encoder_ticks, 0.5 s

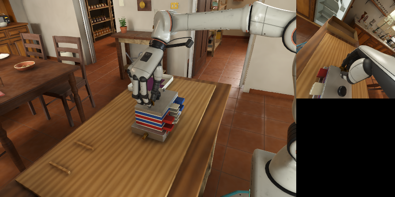R joints 6 12 83 8 95 -114, 598 79 183, -1 -1 -100, 28 96 -1, 11, tips 22 50 176, 34 83 177, 9 83 178, -15 61 79, -31 60 72. Torso joints 379. Base. Camera 302 627 566, 41 -75 -52, -89 -46 -5
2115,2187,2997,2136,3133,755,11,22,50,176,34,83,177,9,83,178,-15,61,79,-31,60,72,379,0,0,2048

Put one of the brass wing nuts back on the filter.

2115,2186,3014,2145,3116,753,13,22,49,176,34,84,177,9,84,178,-15,61,79,-30,59,73,379,0,0,2048
